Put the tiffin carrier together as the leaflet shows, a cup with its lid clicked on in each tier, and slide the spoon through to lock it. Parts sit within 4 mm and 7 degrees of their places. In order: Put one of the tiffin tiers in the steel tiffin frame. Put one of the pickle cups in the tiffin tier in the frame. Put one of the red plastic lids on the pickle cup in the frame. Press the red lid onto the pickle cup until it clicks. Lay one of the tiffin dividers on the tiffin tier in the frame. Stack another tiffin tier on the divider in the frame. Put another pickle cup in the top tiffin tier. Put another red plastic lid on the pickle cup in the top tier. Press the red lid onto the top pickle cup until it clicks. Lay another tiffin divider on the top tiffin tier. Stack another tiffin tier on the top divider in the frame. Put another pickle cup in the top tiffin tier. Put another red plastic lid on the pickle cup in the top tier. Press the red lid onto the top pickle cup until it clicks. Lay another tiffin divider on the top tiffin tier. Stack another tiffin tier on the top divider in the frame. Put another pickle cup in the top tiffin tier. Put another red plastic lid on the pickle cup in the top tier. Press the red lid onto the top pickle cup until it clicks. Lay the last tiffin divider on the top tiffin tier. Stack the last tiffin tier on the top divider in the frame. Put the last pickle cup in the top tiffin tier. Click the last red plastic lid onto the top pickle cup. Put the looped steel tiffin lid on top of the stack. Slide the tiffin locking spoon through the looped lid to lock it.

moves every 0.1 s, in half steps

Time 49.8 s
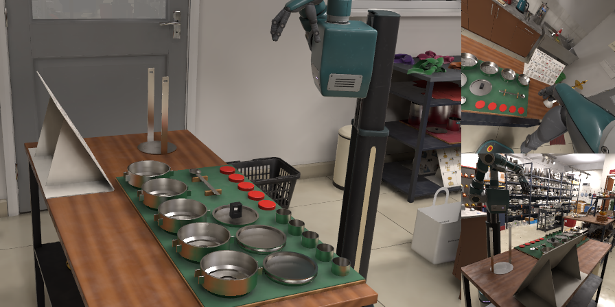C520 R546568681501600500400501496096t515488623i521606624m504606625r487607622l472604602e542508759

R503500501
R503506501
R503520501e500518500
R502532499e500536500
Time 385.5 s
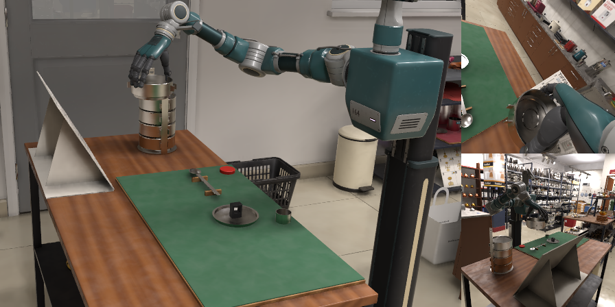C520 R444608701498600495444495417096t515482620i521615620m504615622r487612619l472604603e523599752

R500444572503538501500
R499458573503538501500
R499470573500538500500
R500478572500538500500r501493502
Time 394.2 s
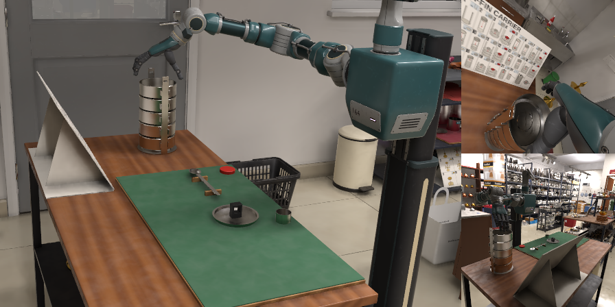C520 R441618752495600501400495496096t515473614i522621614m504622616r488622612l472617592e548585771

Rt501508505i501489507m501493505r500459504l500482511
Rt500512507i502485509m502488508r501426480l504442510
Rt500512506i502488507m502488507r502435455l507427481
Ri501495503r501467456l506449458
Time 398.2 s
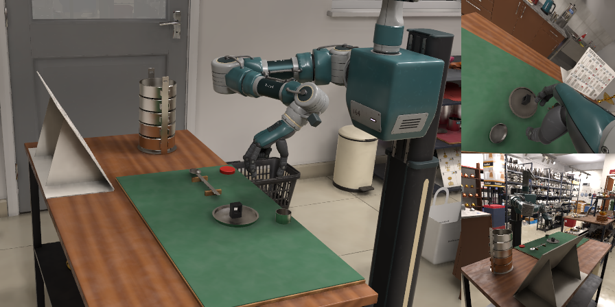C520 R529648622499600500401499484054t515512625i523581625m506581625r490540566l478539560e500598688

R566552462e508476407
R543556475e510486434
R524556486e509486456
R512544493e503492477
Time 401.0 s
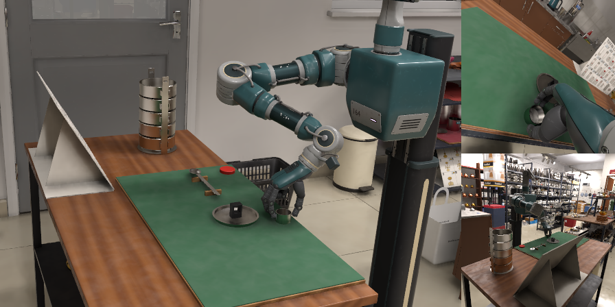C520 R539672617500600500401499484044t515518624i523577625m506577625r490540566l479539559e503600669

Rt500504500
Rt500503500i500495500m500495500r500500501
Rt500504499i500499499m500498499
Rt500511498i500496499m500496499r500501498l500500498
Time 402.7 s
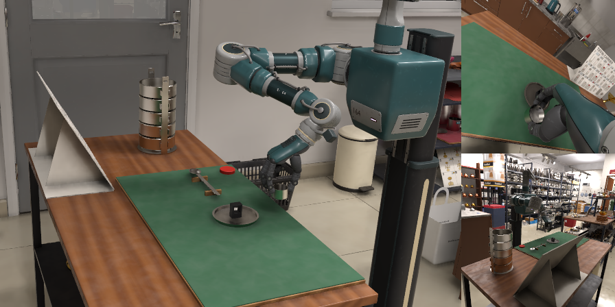C520 R534654619500600500402500482035t515522624i524572625m506573625r490541557l478542551e501584677

R413446542e495438619
R407458547500498500500r500502499e502466631
R410462555e512480635
R416462563501498502500e520494634
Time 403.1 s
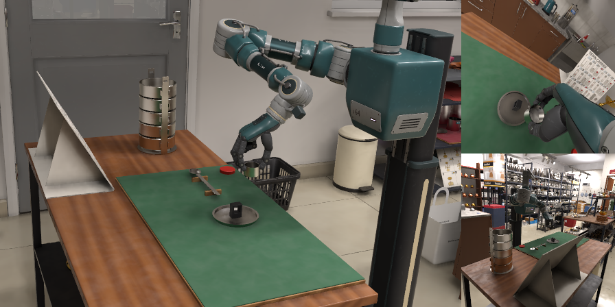C520 R515644629500600500402500482035t515522624i524572625m506573625r490543556l478542551e501574704

R425460569
R430458574501498502500
R434456578
R437458583501498502500
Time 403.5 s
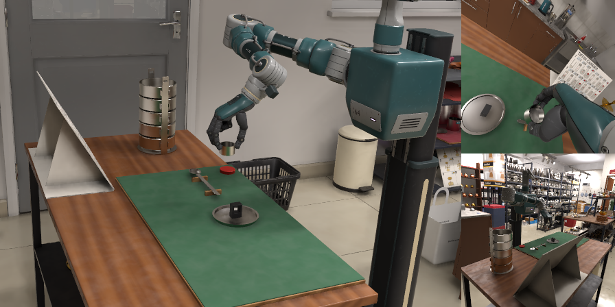C520 R499635645500600500402500480035t515522624i524572625m506573625r490543556l478542551e509574731

R441458585
R444456586501498502500e568512597
R447456587e569516587
R448456589501498502500e568518573
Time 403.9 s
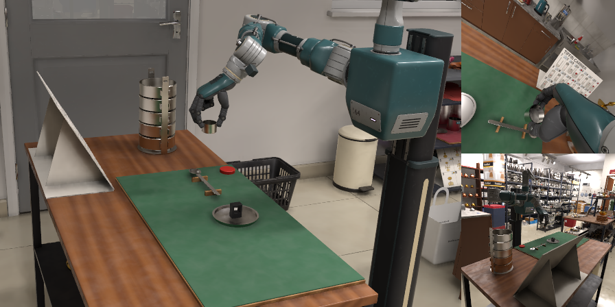C520 R486626663500600500402500479035t515522624i524572625m506573625r490543556l478542551e523577751

R449456590
R450456589500498500500
R453456590500498500500
R454456592501498502500
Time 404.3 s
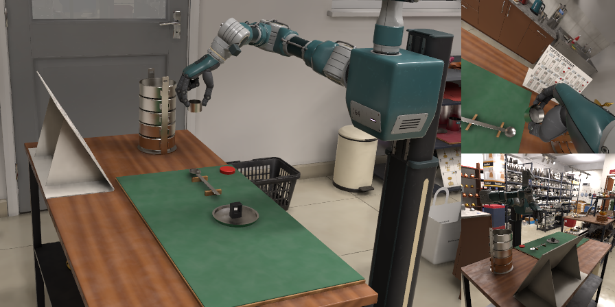C520 R475617682499600499403499477035t515522624i524572625m506573625r490543556l478542551e535582763

R455456593501498502500
R456458595
R457462597503498501500
R457466597503496501500
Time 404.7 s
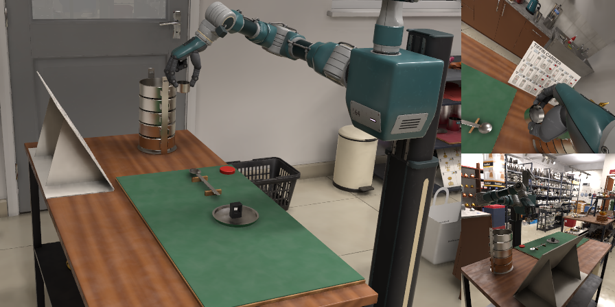C520 R465608703499600500403499475035t515522624i524572625m506573625r490543556l478542551e542586768

R457472597
R456478600500498500500
R457486601500498500500
R457494601
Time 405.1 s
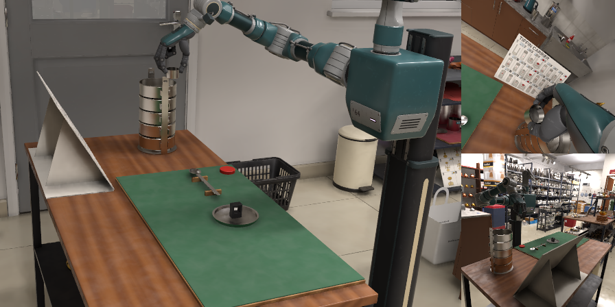C520 R455604724499600499404499473035t515522624i524572625m506573625r490543556l478542551e545587769

R457496601501498502500
R459500600
R461512592503498501500t502516497i499491498
R468526579503498501500
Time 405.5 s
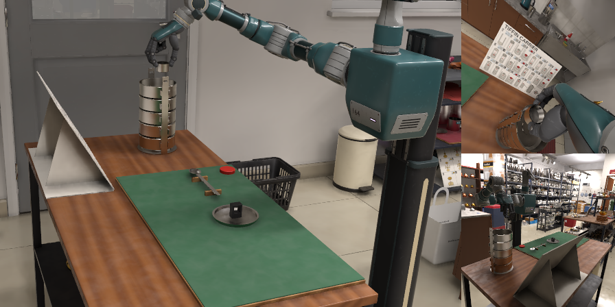C520 R445604746499600499404499472035t516522624i524572625m506573625r490543556l478542551e543586768

R478550554501498502500
R489570529
R500570512
R504558502
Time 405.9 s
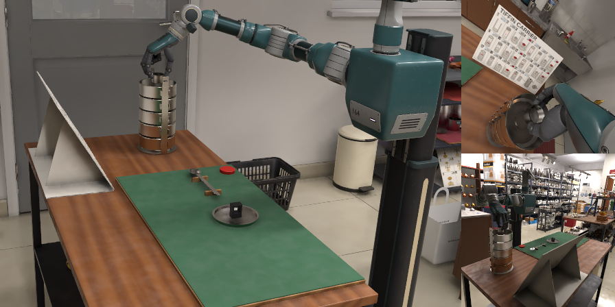C520 R441618754498600500404498471035t516522624i524571625m507572625r490543556l478542551e545588769

R503536498
R502518496500500500500
R503506498
hold
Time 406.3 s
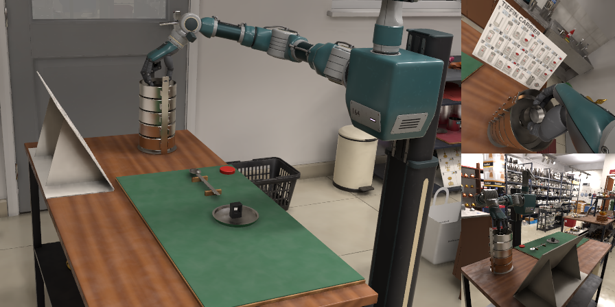C520 R441623754498600500404498471035t516522624i524571625m507572625r490543556l478542551e546588770

hold
hold
hold
hold
R502496496
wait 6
R503506501
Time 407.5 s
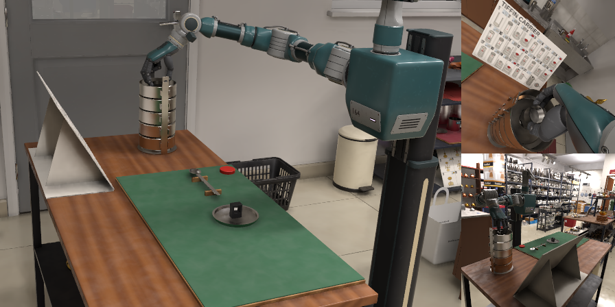C520 R441623754498600500404498471035t516522624i524571625m507572625r490543556l478542551e545588770

R504512502
R505516501499500498500
R504514500
R503510498
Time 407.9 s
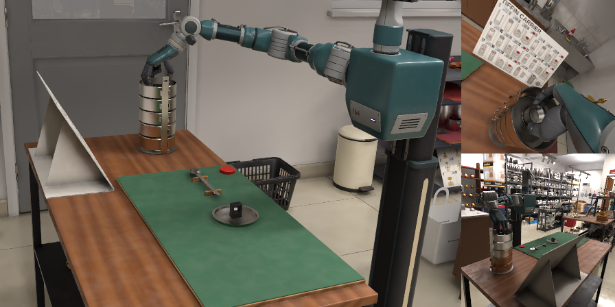C520 R441626754499600499404499471035t516522624i524571625m507572625r490543556l478542551e546589770

R503508498t500513497i499494499m500494499
Rt500504500i500498500m500498500
Rt500499500i500501500m500501500
Rt500499500i500501500
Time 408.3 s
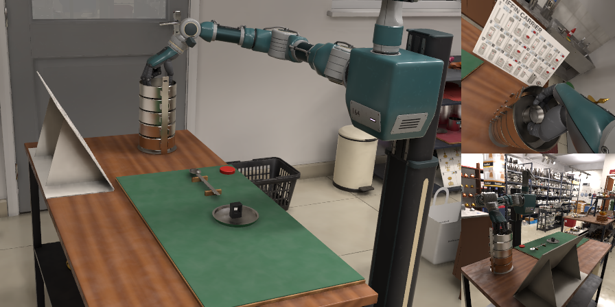C520 R441627754499600499404499471038t516520625i524573625m507574625r490543556l478542551e546589770

Rt500499500i500502500m500502500
Rt500498500i500502500m500502500
Rt500494500i500505500m500505500r500499501l500499501
Rt500495500r500499502l500500503
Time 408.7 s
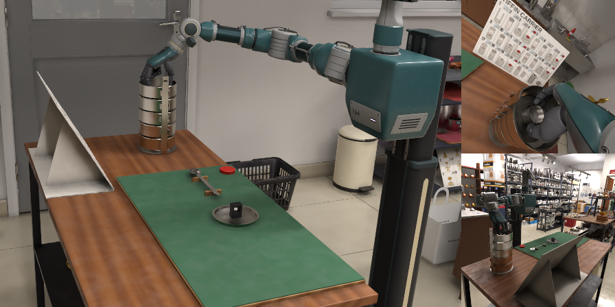C520 R441627754499600499404499471046t516516625i524577626m507578625r490543556l478541552e546589770

Rm500502500r500498506l501498505
Rr500499504l500499503
Rt499500500r500497504l501498504
Rr500498504l501499504
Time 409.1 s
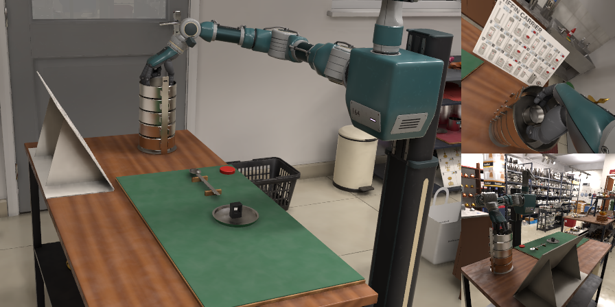C520 R441627754499600499404499471049t515515625i524578625m507579625r490540562l479539557e546589770

Rl501499503
Rl500500502
Rr500501501
R503496498r500501501
R503476498r500501501
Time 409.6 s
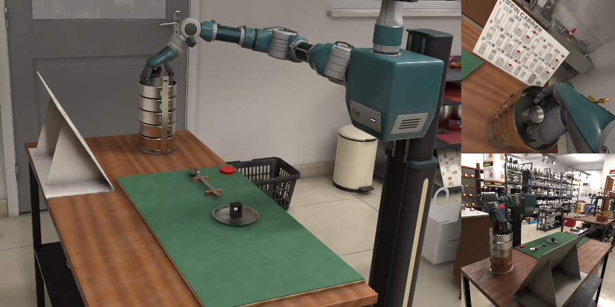C520 R441627754499600499404499471048t515515625i524578625m507578625r490540565l479539560e546589770

R502450499
R503420498
R508406493500498500500t500498500i500503500m500503500
R521416481500494500500t500494500i500506500m500506500
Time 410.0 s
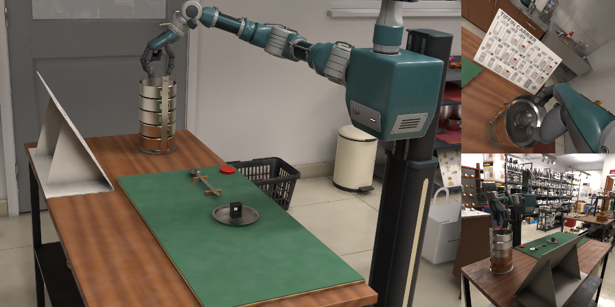C520 R442611753499600499405499470051t515514625i524580626m507580625r490540566l479539560e544587769

R540440465500490500500
R562468448500484500500
R580488430500480500500
R586498422500478500500
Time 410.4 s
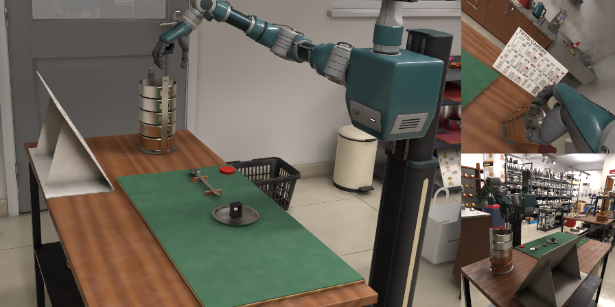C520 R456605741498600499409498459060t515509625i524584625m507584625r490540566l479539560e549589771

R588502421499476498500
R588506421499476498500e538522513
R586514422499476498500e539524512
R582534426499478498500e538526510
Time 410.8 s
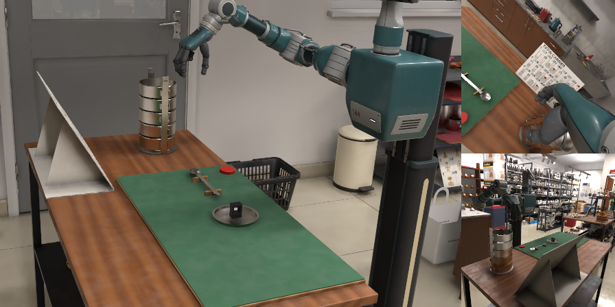C520 R474607725499600500417499444060t515509625i524584625m507584625r490540566l479539560e558593775

R576552432499480498500e547520512
R567574440499482498500e548518511
R558586448499484498500e544514509
R553592453499486498500e541514506
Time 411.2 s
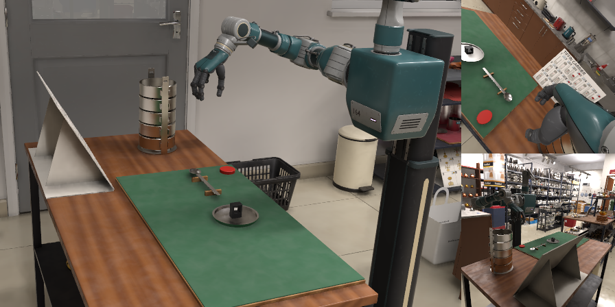C520 R487623714499600500425499434060t515509625i524584625m507584625r490540566l479539560e567597777

R553594453499486498500e538512506
R553592453500486500500e533508504
R552592454500486500500e525500504
R546590459500488500500e518498503
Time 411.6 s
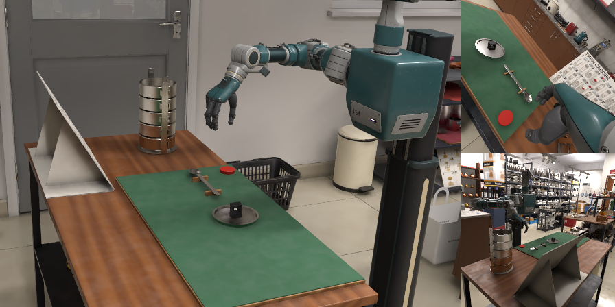C520 R497643704500600500432500427060t515509625i524584625m507584625r490540566l479539560e573598778

R538588466500490500500e508496502
R528582477500492500500e500498500
R519576484
R511566491498498501500
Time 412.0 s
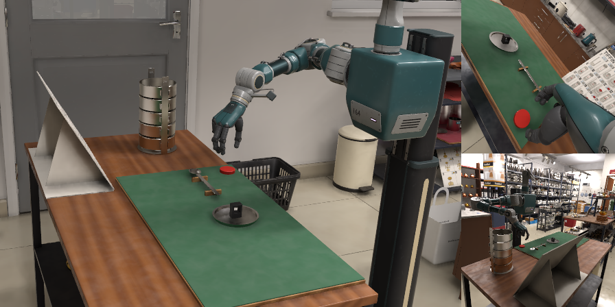C520 R502660700500600500435500424060t515509625i524584625m507584625r490540566l479539560e573597778

R506556494
R502536496
R501518497
R502506499
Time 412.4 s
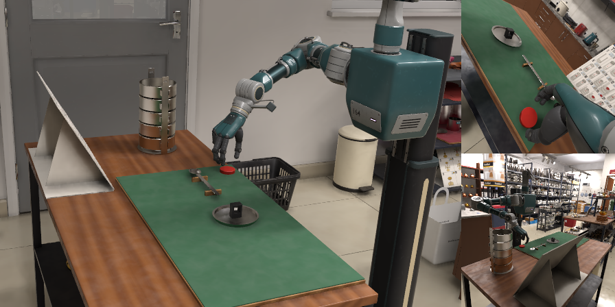C520 R503667700500600500435500424060t515509625i524584625m507584625r490540566l479539560e570596777

hold
hold
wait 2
R499500498
hold
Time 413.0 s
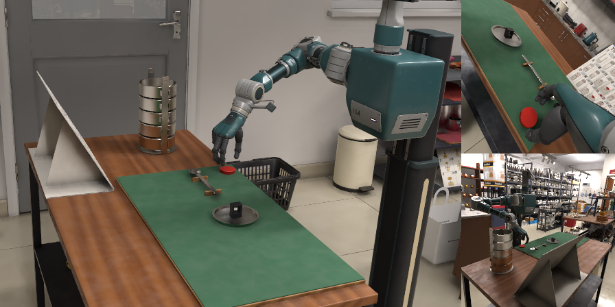C520 R502667700500600500435500424060t515509625i524584625m507584625r490540566l479539560e570596777

hold
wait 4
R502514496
R502526496
R502530496
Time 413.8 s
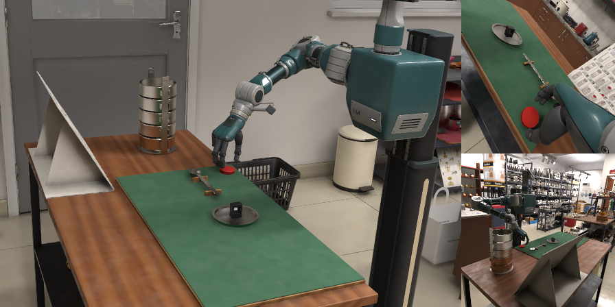C520 R502670700500600500435500424060t515509625i524584625m507584625r490540566l479539560e568595777

R502528496e479488496
R503526498
R502524499
hold
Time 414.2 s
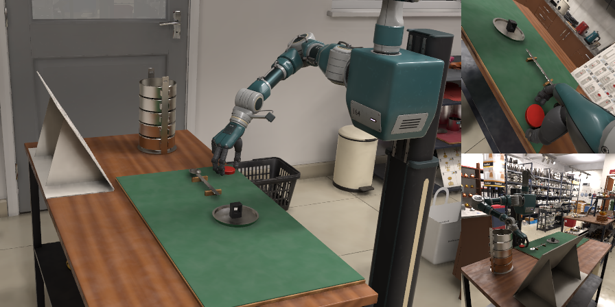C520 R502676699500600500435499424059t515509625i524583625m507584625r490540566l479539560e565594776

hold
Rt500507500i500494500m500495500
Rt500512500i500489500m500489500
Rt501507500i500497500m500498500l500500499
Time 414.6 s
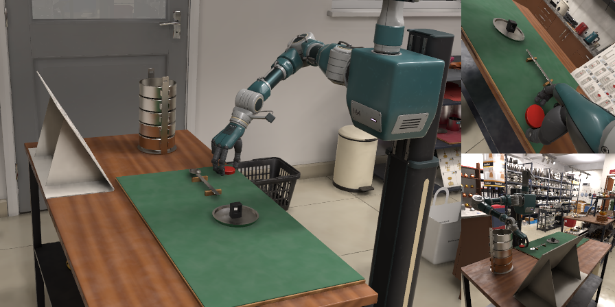C520 R502676699499600500435499424054t514510625i524581626m507579625r490540566l479539560e565594776

Rt501515498i499494499m500497499r500500497l501500497
R502508499t502521497i499492499m500495499
Ri499491499r500500497l501501497
Rt501517497i499491499m500492498r500500497l501500497
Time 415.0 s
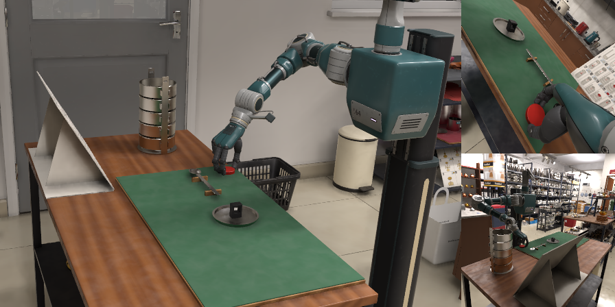C520 R502676699500600500435500424043t515518624i524576625m507577625r490540563l479539557e564594776

Ri499491499m499491498r500500497l500500498
Rt501517497r500500497l500500498
Rr500500497l500500498
hold
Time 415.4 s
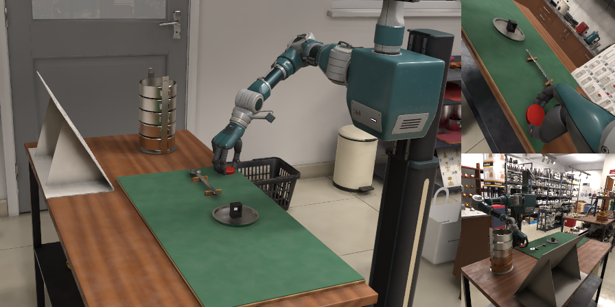C520 R502676699500600500435500424042t515518624i523575625m506576625r491540559l479540554e564594776

R503494501t501518497m500491498r500501498l500501498
R503474501
R500440500
R497410502r499501499l500501499
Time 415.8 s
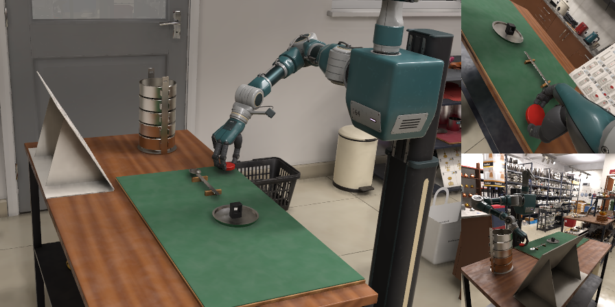C520 R502670700500600500435500424042t515519624i523575625m506576625r491541557l479541552e568593777

R489396509500504500500
R478394518500506500500e524510502
R468398528500508500500r500502499
R458402536500512500500
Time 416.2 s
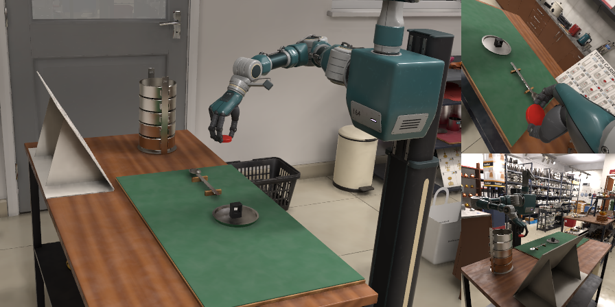C520 R498648704499600500432499426042t515519624i523575625m506576625r490542556l478541551e573595778

R455406538502514499500
R453408539502512499500
R453406539500512500500e475504496
R453406539500514500500e466502494
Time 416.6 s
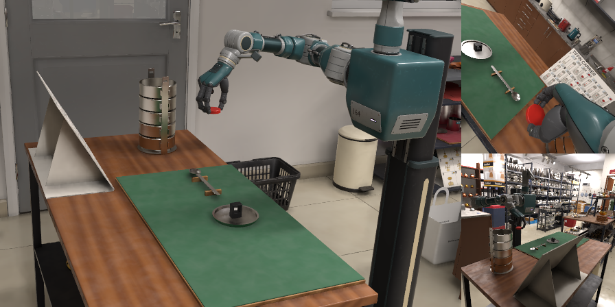C520 R488628712500600500426499433042t515519624i523575625m506576625r490543556l478541551e570595777

R453408542500514500500e461494493
R451412543500514500500e454488490
R443426549500516500500
R431446561503520501500t500517497
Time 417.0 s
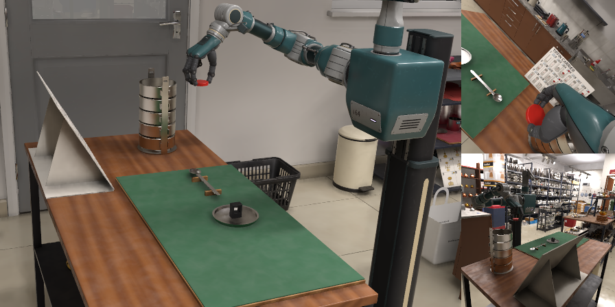C520 R477609722500600499419499441042t515519624i523575625m506576625r490543556l478541551e561593775

R425470569503522501500
R421484572500522500500
R418492574501522502500
R418498574501522502500
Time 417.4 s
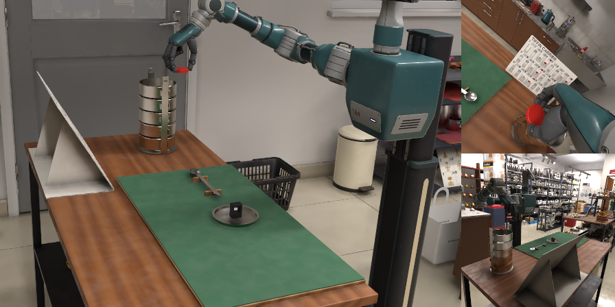C520 R459605737500600499411500455042t514519624i523575625m506576625r490543556l478541551e552589772

R421504572501522502500
R427508566501522502500
R442526552504518502500
R465550535504510502500
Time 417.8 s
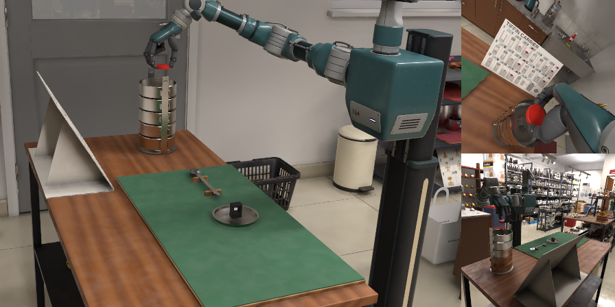C520 R444607751500600498405500468042t514519624i523575625m506576625r490543556l478541551e543587768

R483564519501506502500
R496562509
R501548502
R503528498
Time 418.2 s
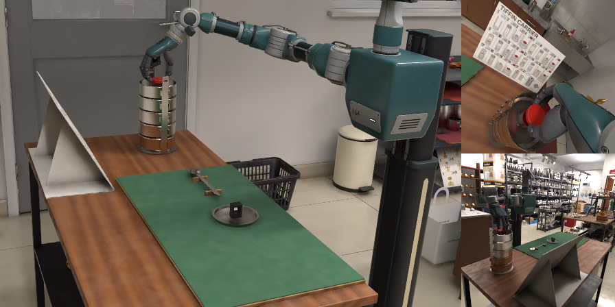C520 R441620754500600499404499471042t514519624i523575625m506576625r490543556l478541551e544588769

R503510498
R503502498
hold
hold
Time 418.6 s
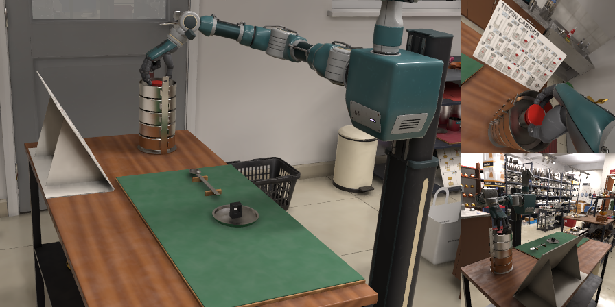C520 R441622753500600499404499471042t514519624i523575625m506576625r490543556l478541551e544588769

hold
hold
hold
R504496500
hold
hold
R503498498
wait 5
R505506497
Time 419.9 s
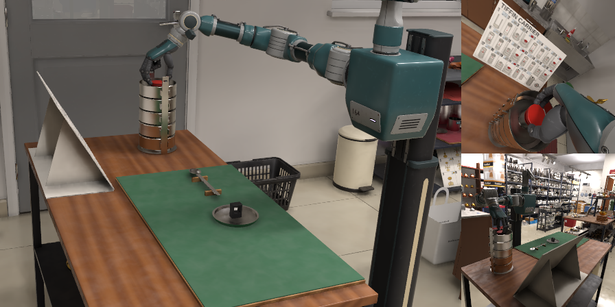C520 R441622754499600499404499471042t514519624i523575625m506576625r490543556l478541551e545588769

R505514497501500502500
R505514497
R504510500
R504508500
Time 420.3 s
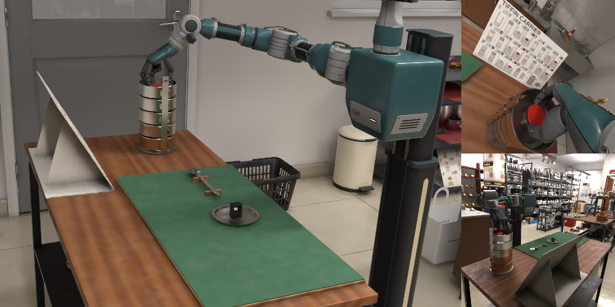C520 R441625753499600499404499471042t514519624i523575625m506576625r490543556l478541551e546589770

R503508498t501513498i499494499m501493498
R503504498t500504500i500498500m500497500
Rt500499500i500501500m500501500
Rt500499500
Rt500499500i500502500m500502500
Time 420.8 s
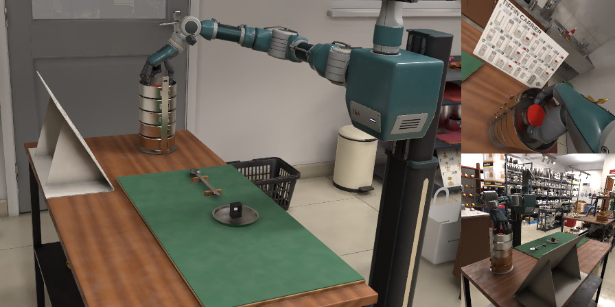C520 R441626753499600499404499471046t514516624i524576625m506578625r490543556l478541551e546589770

Rt500498500i500503500m500502500
Rt500494500i500506500m500506500r500499501l500499501
Rt501495500m500505500r500499502l501498503
Rm500502500r500498506l500498505
Rr500499504
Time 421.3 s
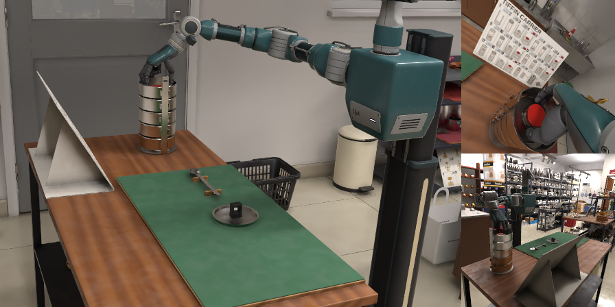C520 R441626753499600499404499471056t514511625i524582625m506583625r490542559l479539554e546589770

Rr500499506l500500502
Rr500499505l501500502
Rr500499503
Rr500500502l500500502
